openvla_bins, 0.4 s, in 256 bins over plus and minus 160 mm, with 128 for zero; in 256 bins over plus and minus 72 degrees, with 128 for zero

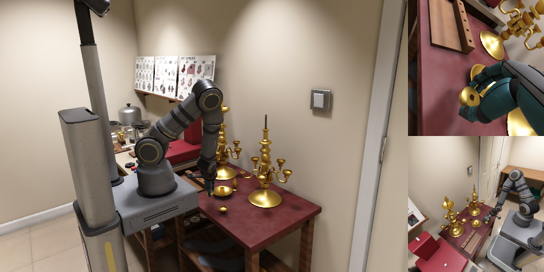R 29 258 1258, 5 95 30, 20 -31 93, 31, tips 12 18 104, 20 60 105, 6 61 105. Base. Camera 704, -6 -95 -31

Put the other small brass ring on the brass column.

167 56 116 128 132 129 48 128 129 128 128 128 128 127 128 127 128 128 128
